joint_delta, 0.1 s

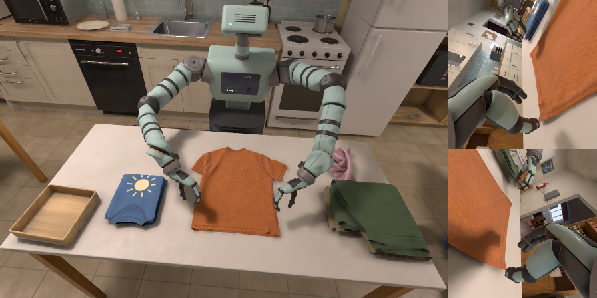R joints 75 49 -53 67 112 -48 -41, 705 -150 905, 40 10 -91, 34 90 25, 40, tips 13 13 104, 18 65 105, 3 66 105. L joints 115 49 -136 68 26 29 52, 702 182 907, 40 -6 -91, -35 91 -21, 39, tips 13 -14 104, 18 -65 105, 3 -66 105. Torso joints 187. Base. Camera 1162 -9 1610, -72 -4 -70, -8 100 2

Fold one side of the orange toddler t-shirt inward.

R500492505488507492479498t500500500i500499500m500500500 L495495501490493509493498t500499500i500501500m500501500
